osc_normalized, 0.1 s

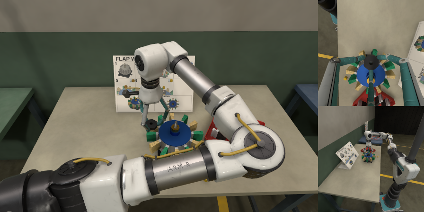R 293 -453 175, 0 1 -100, 76 -65 -1, 41, tips 0 -26 198, 23 14 199, -24 14 199. Base. Camera -178 -308 752, 67 -26 -69, -35 -94 1

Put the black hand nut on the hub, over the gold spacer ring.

[-0.023, -0.127, 0.035, 0.002, -0.002, 0.113, 0.70, 0.000, 0.000, 0.000, 0.000, 0.000, 0.000, 0.000, 0.000, 0.000, 0.000, 0.000, 0.000]
